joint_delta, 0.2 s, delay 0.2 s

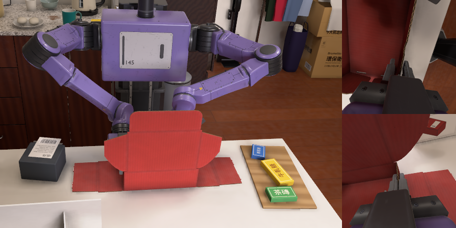R joints 104 24 43 121 -139 -85 153, 515 -90 56, 84 3 -54, 4 -100 -1, 6. L joints 95 42 67 121 -75 -72 10, 393 77 45, 1 -18 -98, -100 -3 0, 24. Torso joints 714. Base. Camera 1526 -122 873, -85 14 -51, 13 99 7

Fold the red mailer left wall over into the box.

R495494496485501515490494 L547528525519582451496500 B500500500
